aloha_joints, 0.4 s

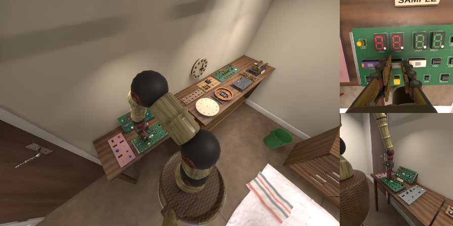R joints -6 8 46 103 2 22 5, 468 51 85, 1 1 -100, -1 -100 -1, 20. Torso joints 276. Base. Camera 34 146 959, 45 -38 -81, -64 -77 0
[-0.106, 0.131, 0.804, 1.804, 0.036, 0.390, 0.085, 0.15, 0.276, 0.000, 0.000, 0.000]

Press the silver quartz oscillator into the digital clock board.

[0.087, 0.128, 0.815, 1.819, 0.010, 0.369, -0.084, 0.08, 0.276, 0.000, 0.000, 0.000]
